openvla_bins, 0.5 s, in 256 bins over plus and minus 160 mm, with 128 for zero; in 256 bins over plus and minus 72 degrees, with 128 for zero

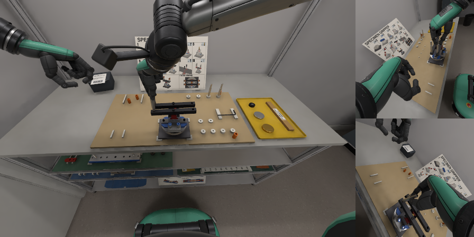R -85 -77 381, -2 62 78, -54 -67 51, 0, tips 16 37 124, 17 56 125, 7 45 63, -10 43 56, -22 41 51. L -294 -100 366, 24 80 55, -68 54 -50, 4, tips 18 -33 106, 18 -61 108, 6 -43 74, -10 -40 66, -22 -39 60. Base. Head -3 40. Camera 456, 1 -67 -74

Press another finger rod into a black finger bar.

128 124 124 128 128 128 0 128 128 128 128 128 128 128 128 128 128 128 128 128 128 128 128 128 128 128 128 128 12 128 128 128 128 128 128 128 128 128 128 128 128 128 128 128 128 128 128 128 128
